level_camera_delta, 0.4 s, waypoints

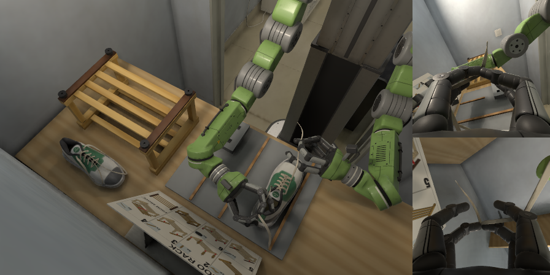R 114 806 206, 66 0 -75, 68 -41 60, 42, tips 18 -27 140, 18 31 147, -18 8 132, -18 -7 132. L 226 756 397, -83 -7 56, 50 36 79, 0, tips 17 3 129, 18 -5 132, -18 -31 147, -18 38 146. Base. Camera 1024, -4 87 49, 100 4 0

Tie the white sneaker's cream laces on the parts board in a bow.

R520513534536483454500i500500499m500497499r500502498 L505528483449496534500t501484487i500529474m500500500r500499500 B500500500
